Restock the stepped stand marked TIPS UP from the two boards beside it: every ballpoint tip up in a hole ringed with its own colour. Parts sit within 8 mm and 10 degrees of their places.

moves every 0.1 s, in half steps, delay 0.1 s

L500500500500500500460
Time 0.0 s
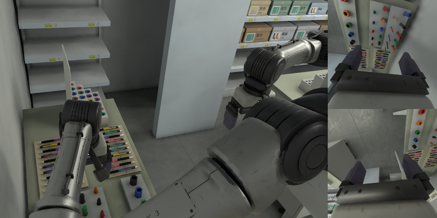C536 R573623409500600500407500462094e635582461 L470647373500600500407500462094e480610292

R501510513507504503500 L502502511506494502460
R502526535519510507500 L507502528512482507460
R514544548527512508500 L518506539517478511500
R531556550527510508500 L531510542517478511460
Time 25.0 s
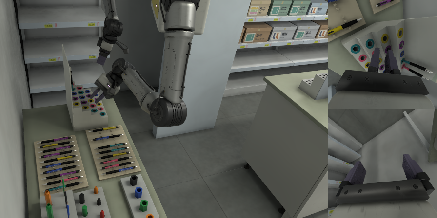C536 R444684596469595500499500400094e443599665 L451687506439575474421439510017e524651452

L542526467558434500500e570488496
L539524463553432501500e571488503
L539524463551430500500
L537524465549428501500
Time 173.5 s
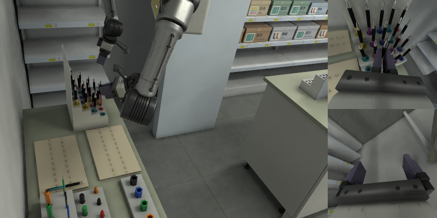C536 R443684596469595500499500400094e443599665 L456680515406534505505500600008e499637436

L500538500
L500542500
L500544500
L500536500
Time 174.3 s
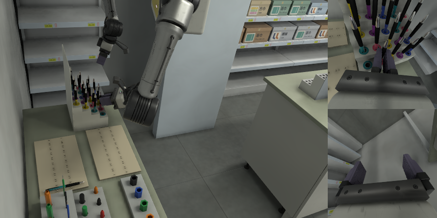C536 R443684596469595500499500400094e443599665 L456692515406534505505500600008e501640439

L500500500
L500500500500500500510
L500500500500500500509
hold
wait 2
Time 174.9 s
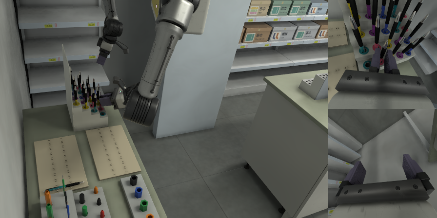C536 R443684596469595500499500400094e443599665 L456692515406534505505500600017e501640439

hold
L502500501
L513500499500498500500e500500500
L527500495503496499500
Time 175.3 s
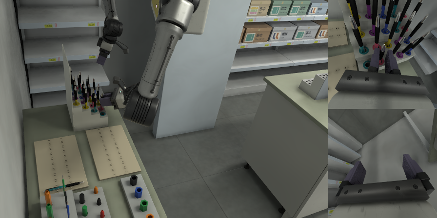C536 R443684596469595500499500400094e443599665 L457692515406534504504500600017e501640439

L530502481510490495500
L527504467518482492500
L515504448530468488500
L506506432542458486500
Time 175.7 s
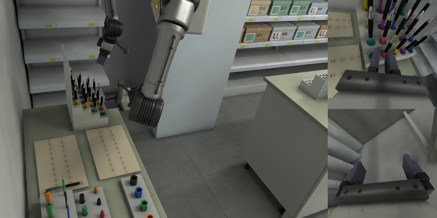C536 R444684596469595500499500400094e443599665 L462692510408538498494490599017e505640437

L501508423548452486500
L498510418552450487500e527472461
L495510417554448488500e522468459
L494510419554448488500
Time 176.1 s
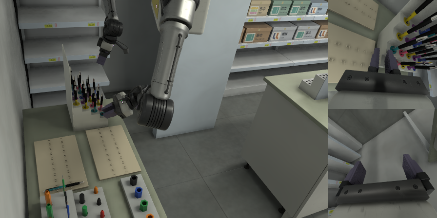C536 R443684596469595500499500400094e443599665 L462695491417553481454455577017e513634427

L493510421553448490500
L491510420553448490500
L489512421554448492500
L488512423553446494500
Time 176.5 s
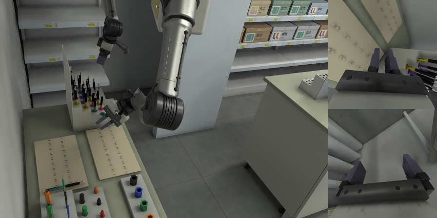C536 R444684596469595500499500400094e443599665 L461697476429566476430439537017e517627421

L489512426551444494500
L487510427551444495500
L483508425549442499500e509458471
L483508425549440499500e505460474
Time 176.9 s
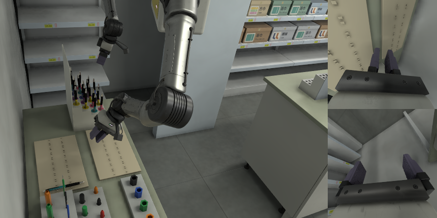C536 R443684596469595500499500400094e443599665 L458699459441578477424437481017e521619414

L482508427547440500500
L483508430545438500500
L483508432542436501500
L482508429540434500500
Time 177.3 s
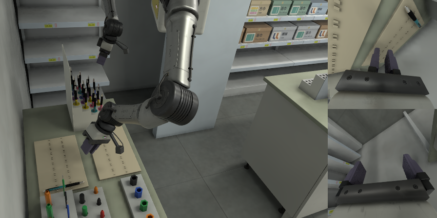C536 R444684596469595500499500400094e443599665 L453701442452586481450456425017e523610408

L482506429537432499500
L483506430535430498500
L482506434535430498500
L483508436532430499500
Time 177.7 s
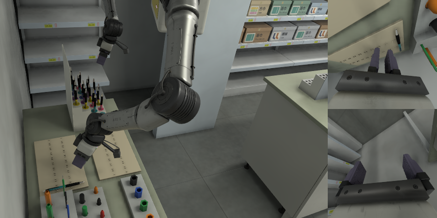C536 R443684596469595500499500400094e443599665 L450702429462591483490477403017e523608407

L485508443528438500500
L489512455523448500500
L490516469516464502500e490504503
L494516481510478502500
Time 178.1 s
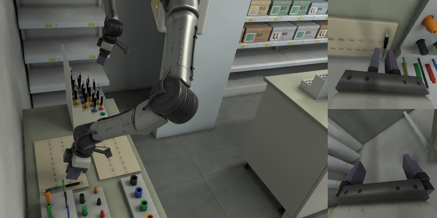C536 R443684596469595500499500400094e443599665 L447705418468594486533497406017e522608407

L497510490504490501500
hold
hold
hold
L502516501
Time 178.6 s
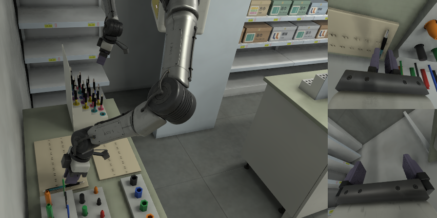C536 R443684596469595500499500400094e443599665 L446706416469594486539500408017e521609408

L502532501
L501534503
L500524500
hold
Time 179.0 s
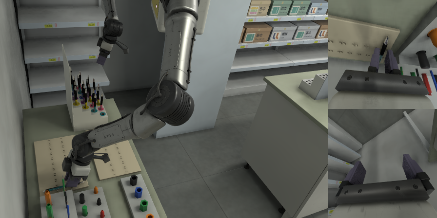C536 R444684596469595500499500400094e443599665 L447711416469594487539500408017e520612410

hold
L500500500
hold
L500500500500500500483
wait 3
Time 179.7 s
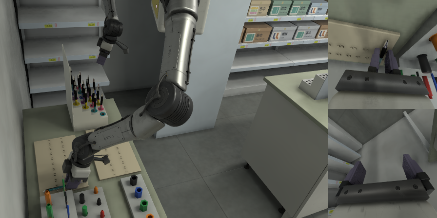C536 R443684596469595500499500400094e443599665 L447713416469594486539500408017e520614411

hold
hold
hold
hold
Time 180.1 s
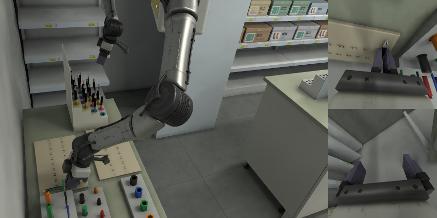C536 R443684596469595500499500400094e443599665 L447713416469594486539500408008e520613411

L500498500
L500484500500502500500
L501470503498504499500
L503462510494512500500
L508462520490524498500
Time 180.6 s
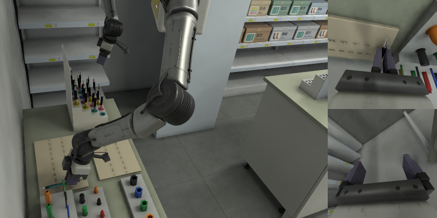C536 R443684596469595500499500400094e443599665 L447708416468594486537499407008e520611409

L515466535484540498500
L517470547477556500500
L521474557470566500500
L522476562468568501500
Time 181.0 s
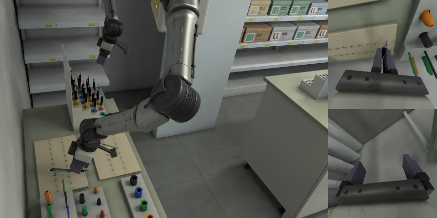C536 R443684596469595500499500400094e443599665 L451701426463591484497481402008e523605406

L521476563468570501500
L523476564466568500500
L523476564461568501500
L522476566460566500500
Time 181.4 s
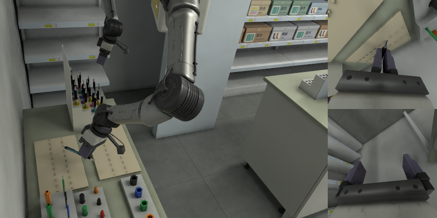C536 R443684596469595500499500400094e443599665 L456695440453587482451457424008e525604406

L522476568460564500500
L520476565458562499500
L520476565453560500500e488520510
L518474566452560501500
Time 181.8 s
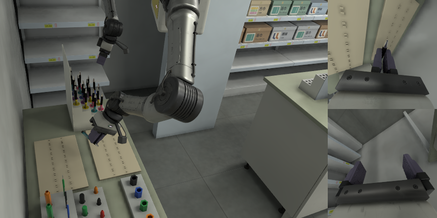C536 R444684596469595500499500400094e443599665 L460690454444580478425440472008e524608407

L513474567452558503500
L513474569449556505500
L512474571447556506500
L508476571447556506500
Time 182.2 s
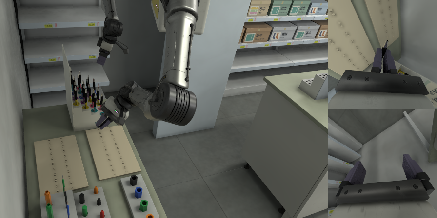C536 R444684596469595500499500400094e443599665 L463684469432570476427438528008e521616412

L503478572446554508500
L500478575445554509500
L496480573445554511500
L492482574445554511500e466538534
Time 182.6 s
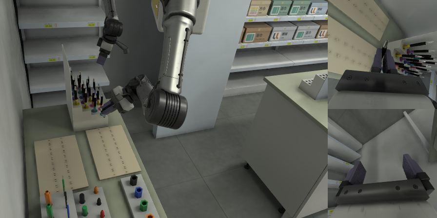C536 R444684596469595500499500400094e443599665 L463679485419555481452456576008e517625419

L489486575446552514500e462534533
L488488572449552517500e463526531
L489492564455548517500
L489496553464540516500
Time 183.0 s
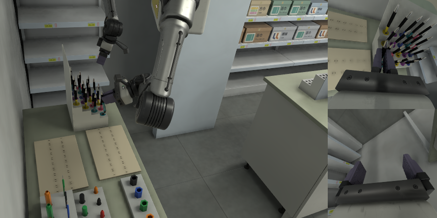C536 R443684596469595500499500400094e443599665 L461677499409542493485483598008e511630424

L492502538474528512500
L495506524485518507500
L498506510492508504500
hold
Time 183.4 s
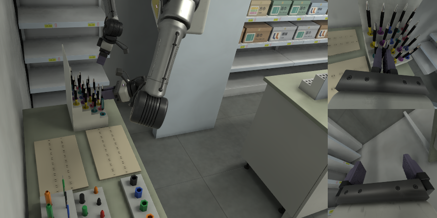C536 R443684596469595500499500400094e443599665 L460677506406534504505500600008e506633428

hold
hold
L498510499
L498520499502502501500
L500530500
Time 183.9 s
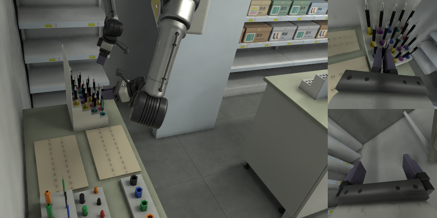C536 R443684596469595500499500400094e443599665 L460678506406534504504500600008e507633428

L501538498501500498500
L500544500
L500544500
L500536500e495510513
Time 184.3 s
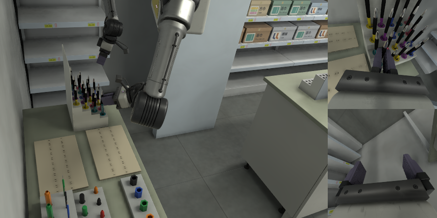C536 R443684596469595500499500400094e443599665 L460686506406534505505500600008e507635430

L500528500
L500514500
hold
hold
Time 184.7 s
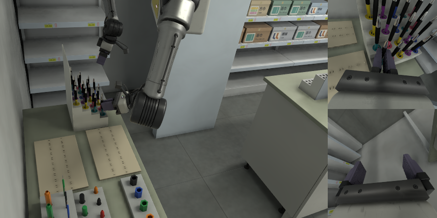C536 R443684596469595500499500400094e443599665 L460692506406534505505500600008e507637432

hold
L500500500500500500515
hold
hold
hold
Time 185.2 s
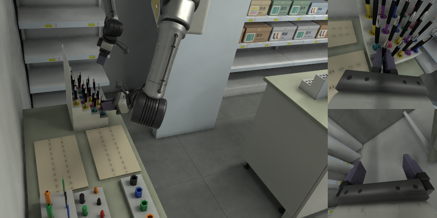C536 R443684596469595500499500400094e443599665 L460692506406535505505500600011e507637432

hold
hold
L503500499
L515500499
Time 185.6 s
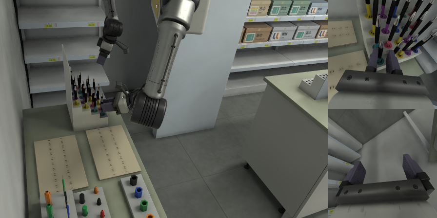C536 R443684596469595500499500400094e443599665 L460692506406535505505500600023e507637432

L531496497
L552486487
L565472475
L567450457
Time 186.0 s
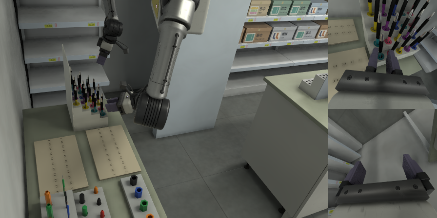C536 R443684596469595500499500400094e443599665 L466690505406535505505500600023e510636431

L558430443e533444440
L545426436e528434438
L533432440e527432444
L523448455
